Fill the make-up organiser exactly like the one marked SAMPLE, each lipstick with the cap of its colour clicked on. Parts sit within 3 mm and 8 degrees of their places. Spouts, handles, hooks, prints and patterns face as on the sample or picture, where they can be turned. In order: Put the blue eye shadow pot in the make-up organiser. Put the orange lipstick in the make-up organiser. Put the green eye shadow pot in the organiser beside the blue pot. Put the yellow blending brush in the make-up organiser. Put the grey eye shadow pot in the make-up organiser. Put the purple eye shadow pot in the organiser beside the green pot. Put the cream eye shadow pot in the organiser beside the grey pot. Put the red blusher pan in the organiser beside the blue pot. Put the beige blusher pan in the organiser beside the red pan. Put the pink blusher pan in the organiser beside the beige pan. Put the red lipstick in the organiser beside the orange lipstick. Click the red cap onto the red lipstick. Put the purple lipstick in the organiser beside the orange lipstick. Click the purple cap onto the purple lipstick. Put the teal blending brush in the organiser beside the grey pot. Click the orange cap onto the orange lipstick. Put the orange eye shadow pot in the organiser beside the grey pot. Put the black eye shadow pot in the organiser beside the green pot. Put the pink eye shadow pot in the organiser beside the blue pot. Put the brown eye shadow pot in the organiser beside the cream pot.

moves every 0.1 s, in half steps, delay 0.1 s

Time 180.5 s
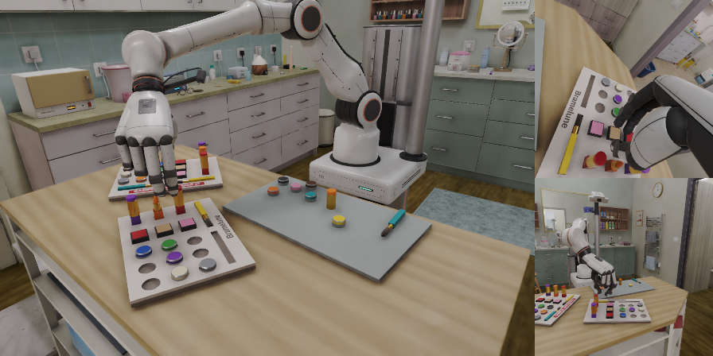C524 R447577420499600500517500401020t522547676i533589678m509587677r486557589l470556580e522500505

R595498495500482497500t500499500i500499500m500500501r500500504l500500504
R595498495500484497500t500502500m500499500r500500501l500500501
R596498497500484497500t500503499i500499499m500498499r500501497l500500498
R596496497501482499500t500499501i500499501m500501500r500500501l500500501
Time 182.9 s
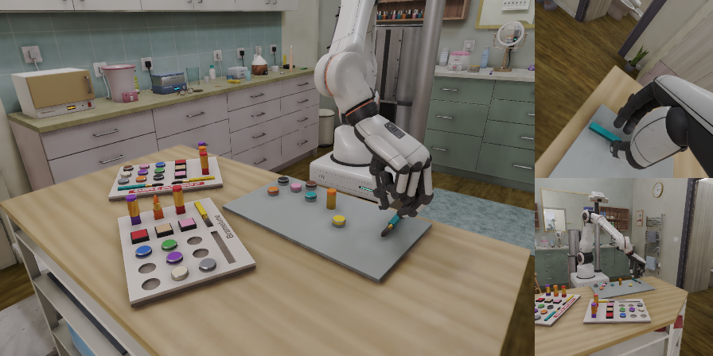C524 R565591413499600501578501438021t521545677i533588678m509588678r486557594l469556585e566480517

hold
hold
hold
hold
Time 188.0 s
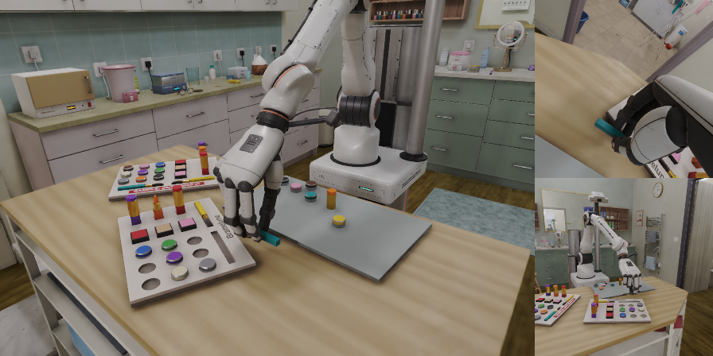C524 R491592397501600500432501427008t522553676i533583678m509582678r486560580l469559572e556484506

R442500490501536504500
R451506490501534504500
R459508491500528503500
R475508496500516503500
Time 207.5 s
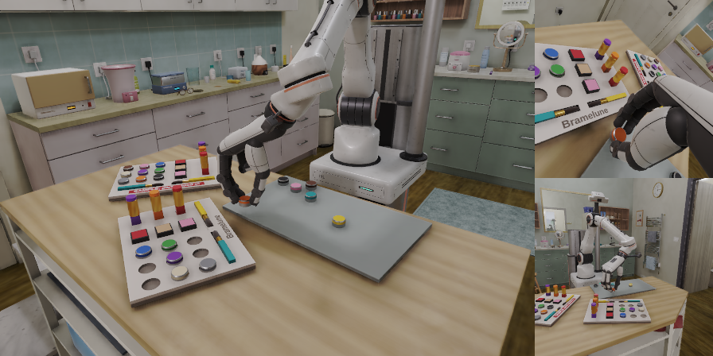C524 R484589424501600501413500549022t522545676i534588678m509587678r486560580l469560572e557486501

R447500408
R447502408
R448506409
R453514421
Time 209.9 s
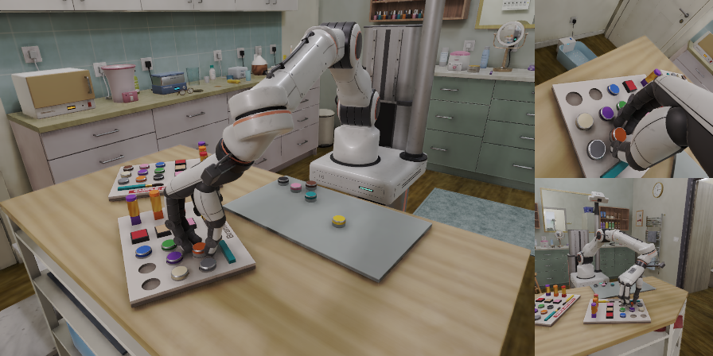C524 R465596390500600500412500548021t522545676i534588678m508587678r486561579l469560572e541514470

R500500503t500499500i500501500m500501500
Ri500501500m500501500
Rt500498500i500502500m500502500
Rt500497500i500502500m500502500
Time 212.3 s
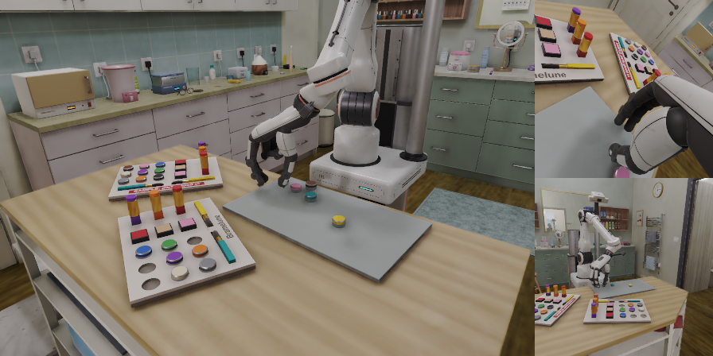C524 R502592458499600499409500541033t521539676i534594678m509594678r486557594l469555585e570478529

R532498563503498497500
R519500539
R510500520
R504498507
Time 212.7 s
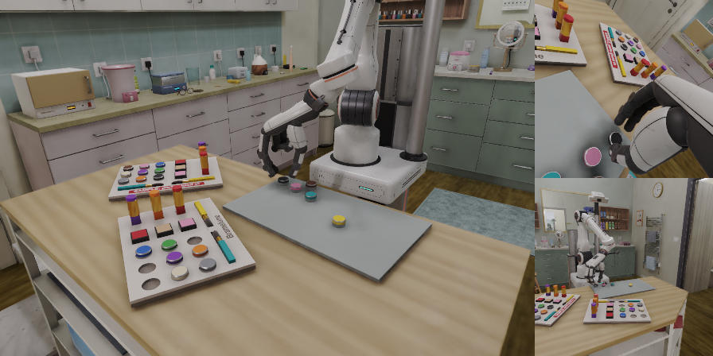C524 R508592470500600499408500540033t521539676i534594678m509594678r486557594l469555585e576478544

hold
hold
hold
hold
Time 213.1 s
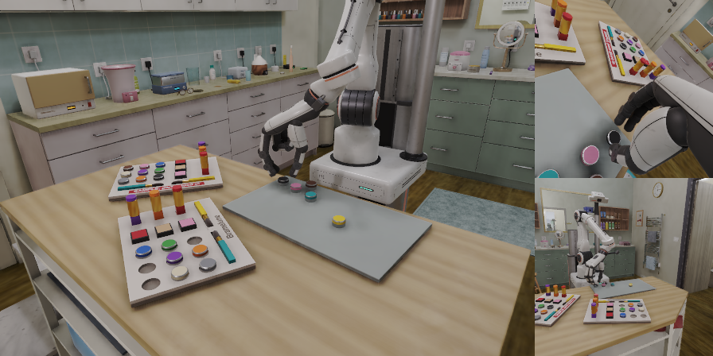C524 R508592470500600500408500540033t521539676i534594678m509594678r486557594l469555585e576478544

hold
hold
R499500499
hold
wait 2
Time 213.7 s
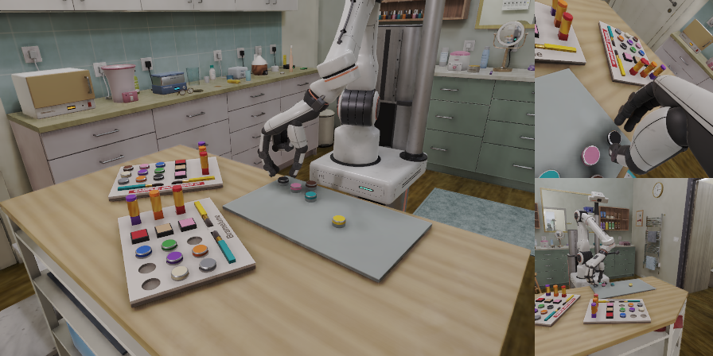C524 R508592470500600500408500540033t521539676i534594678m509594678r486557594l469555585e576478544

R500508503
R500516503
R500520500
R500520500t500502500i500497500m500497500
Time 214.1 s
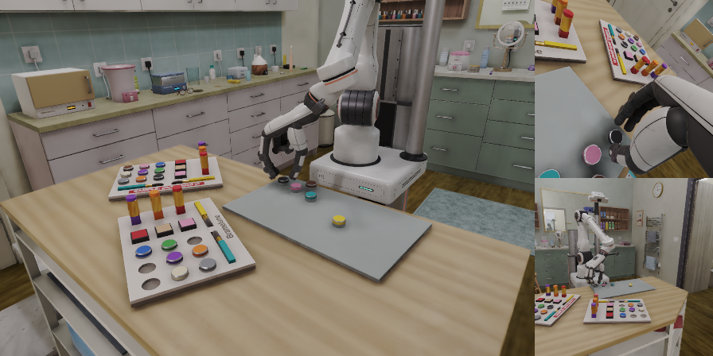C524 R508594470500600500408500540033t521539676i534594678m509594678r486557594l469555585e576478543

R500516500t500507500i500494500m500495500
R499508501t500504500m500495500
R499502501t500503500i500494500m500495500
Rt500499500i500499500m501500500
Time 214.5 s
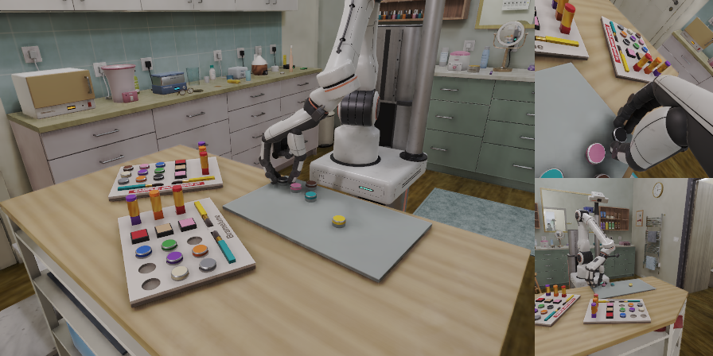C524 R508597470500600500408500540024t521543676i534589678m509589678r486557594l469555585e575477541

Rt500505499i499498499m500499499r500500499l501500499
Rt501510497i499496498m500497498r500500496l501501496
Rt501512497i499494498m500495498
Rm500495498r500500496l501501496
Rr500500496l501501496
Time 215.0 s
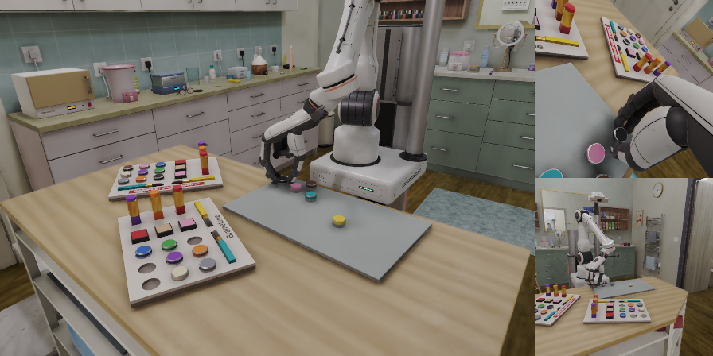C524 R508597470500600500409500540022t522545676i534588678m509589678r486557591l470556582e575477541

R500490500r500500496
R497478497r500501496l500501497
R489466485500502500500r500501496l500501497
R478464469
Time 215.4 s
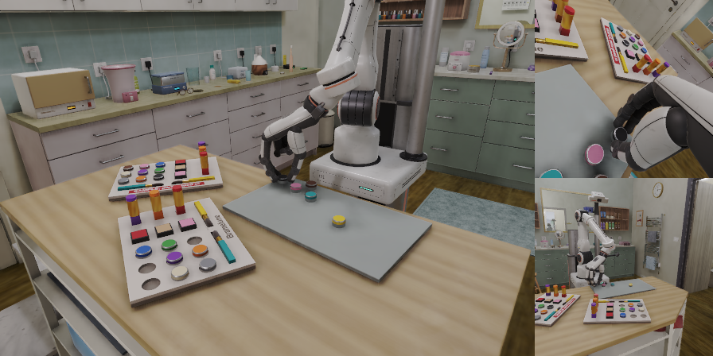C524 R508595469500600500408500540021t522545676i534587678m509588677r486557586l470557577e575478542

R462474446500502500500r499501496l500501497
R449488428500502500500
R441496419500502500500
R441498416499504501500r500502498l500501499
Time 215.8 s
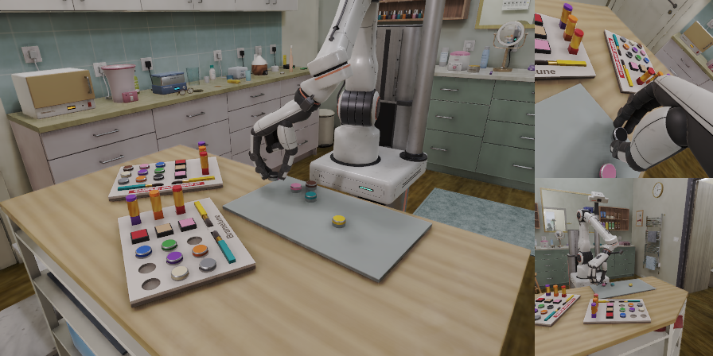C524 R500589458501600500409501542021t522545676i534587678m509588677r486558581l469559574e571477532

R439500415
R438500413499502501500
R438500413499502501500r499502499
R439498415497502503500
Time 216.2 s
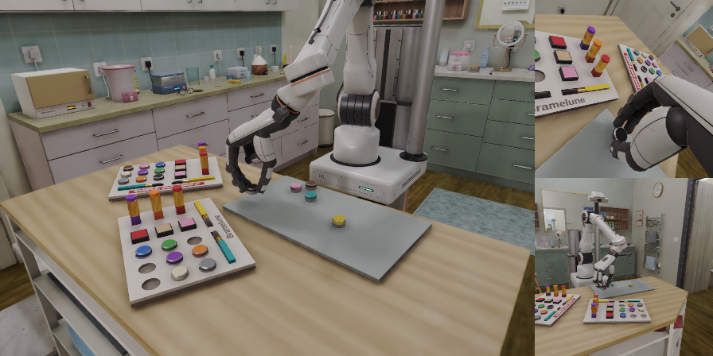C524 R487589440501600501410501544021t522545676i534587678m509588677r486560580l469560573e561481512

R439498415497504503500
R438498413
R438502413497502503500
R439506417497502503500
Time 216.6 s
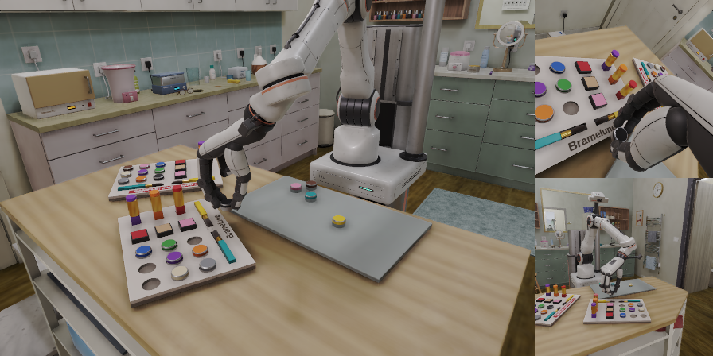C524 R473589420501600501411500546021t522545676i534587678m509588677r485561579l469560573e551491494

R449514428
R457520440499502501500
R471518462
R484512479
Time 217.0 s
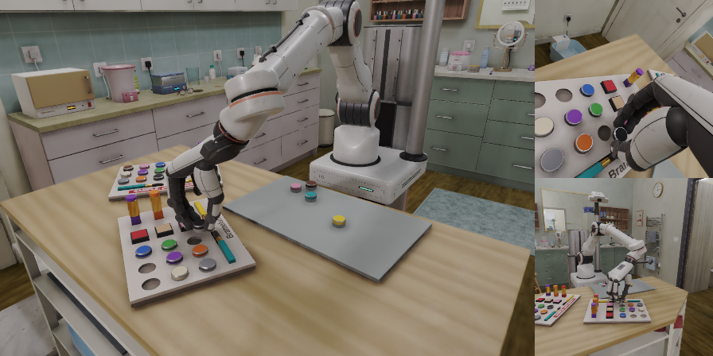C524 R462592404501600502412500548021t522545676i534587678m509588677r485561579l469560573e542505479

hold
hold
hold
hold
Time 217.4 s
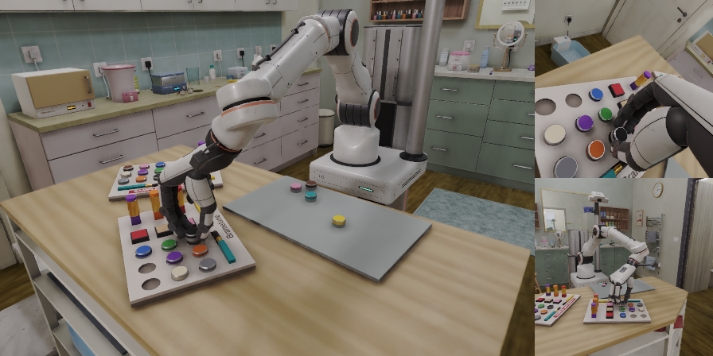C524 R460594401500600501412500548021t522545676i534587678m509588677r485561579l469560573e540508477

R501500501499500501500
R503502500
R503504500
R501504501
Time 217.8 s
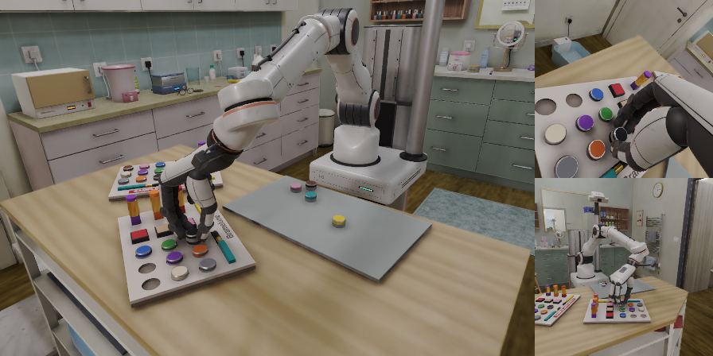C524 R460594401500600500412500548021t522545676i534587678m509588677r485561579l469560573e541507477

R500502503
R500502503t501508498i499496499m500496499
Rt500503500i500499500m500499500
R500502503t500499500i500501500m500501500
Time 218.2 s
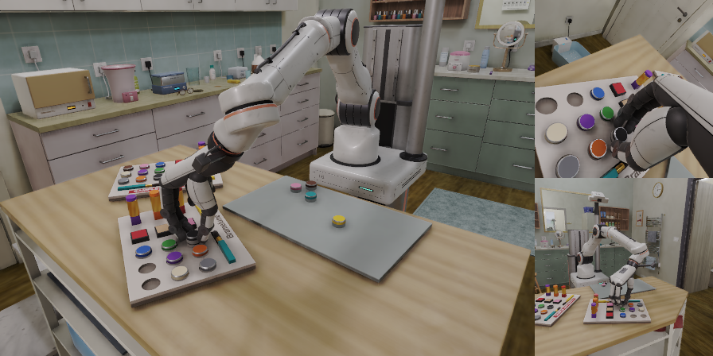C524 R460595401500600500412500548022t522545676i534588678m509588677r485561579l469560573e540508477

Rt500499500i500501500m500501500
Rt500498500i500502500m500502500
Rt500497500i500502500m500502500
R501498501i500502500
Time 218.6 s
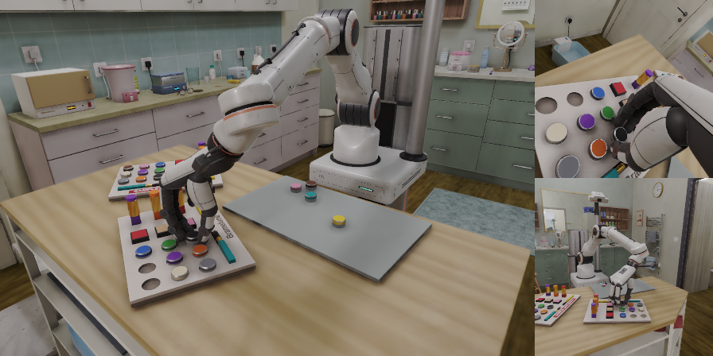C524 R460596401500600500412500548025t522544676i534590678m509591678r485561579l469560573e540508477

R503492503t500497500
R504484504t500497500
R511478515t500499500i500501500m500501500r500499502l500499502
R524478527t500498501i500503500m500502500r500497509l501497507
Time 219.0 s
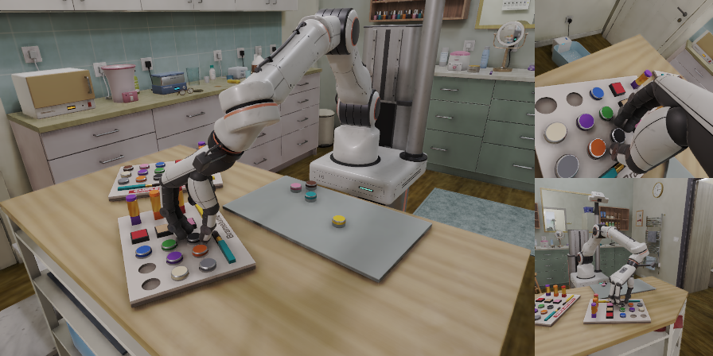C524 R460594401500600500412500548030t521541676i534591678m509592678r485561579l469560573e541507477

R543484545r501499507l500498505
R559492563r500499504l501498507
R567498572r500497505l501499505
R570498575r500497505l501498504
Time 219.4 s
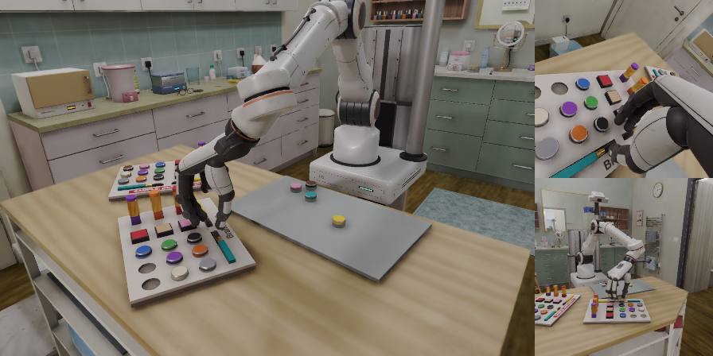C524 R469592410499600500412500548034t521539677i534594678m509594678r486559587l469557579e547497486

R571498576l501500502
R572498578r500501502l501500502
R572498578r500501502
R571498576r500501502
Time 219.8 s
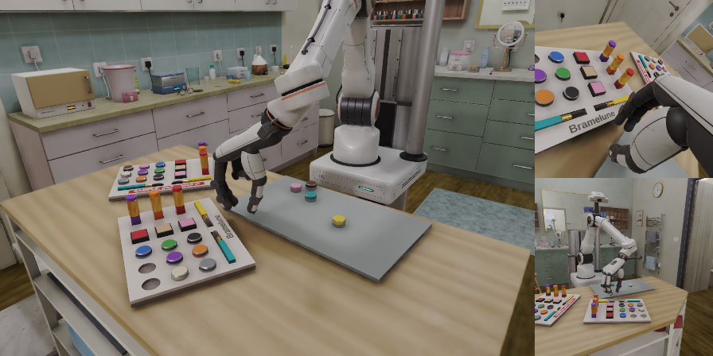C524 R485592426499600499412500548034t521539677i534594678m509594678r486556592l470556584e556486501

R570498575
R570498575
R572498575
R570498575
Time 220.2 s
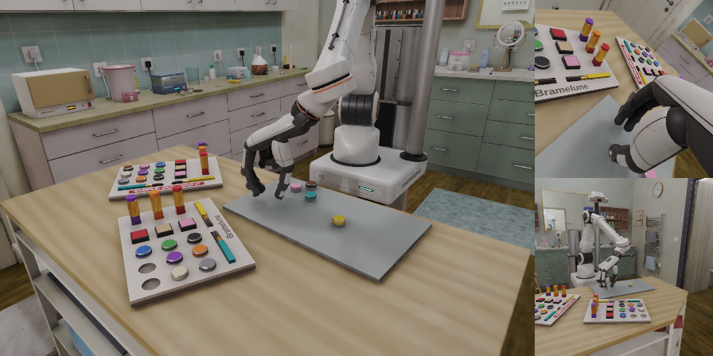C524 R500592442499600499412499548034t521539677i534594678m509594678r486557594l470556585e565480516

R562498566
R550498552
R532500533
R516500518
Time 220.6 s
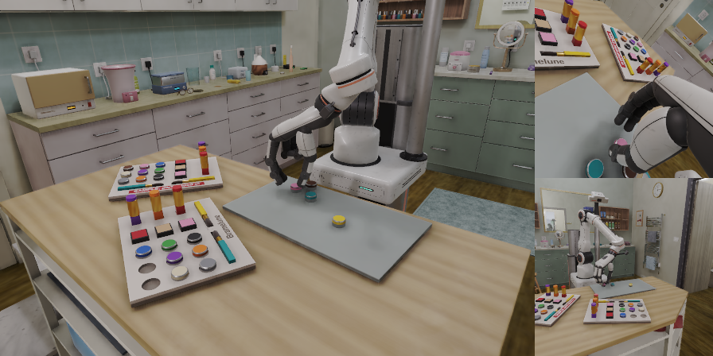C524 R514592456499600499412499548034t521539677i534594678m509594678r486557594l470556585e571477531

R505498506
hold
hold
hold
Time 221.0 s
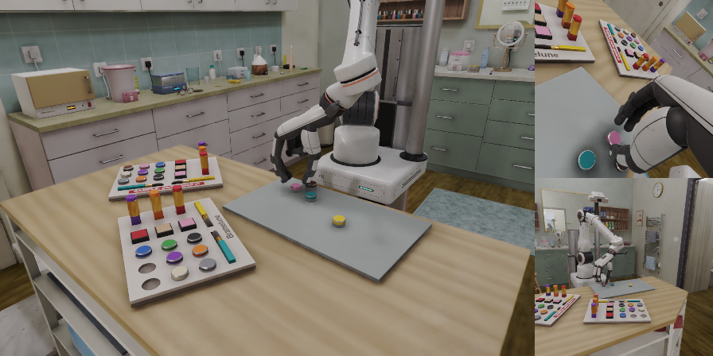C524 R516592459500600500412500548034t521539677i534594678m509594678r486557594l470556585e572477533

R500508500
R501516501
R501520501
R500518503t500504500i499496500m500497500
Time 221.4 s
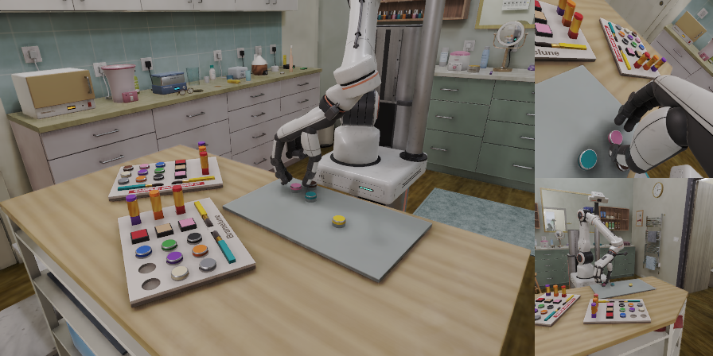C524 R516594459500600500413500549034t521539677i534594678m509594678r486557594l470556585e571477532

R499514501t500506500i499494500m500495500
R499508501t500506500i500494500m500495500
Rt500506500i500494500m500495500
Rt500503499i500498499m500499499
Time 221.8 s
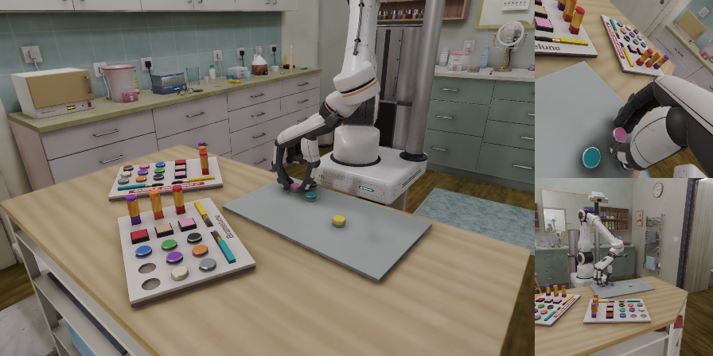C524 R516597459500600500413500549025t521543677i534589678m509590678r486557594l470556585e571477530

R500500500t501507498i499497499m500498499r500500498l500500498
Rt501512496i499495498m500496498r500500496l500500496
Rt501513496i499494498m500495498r500500496l501500496
Ri499492498m500494498r500500496l501501496
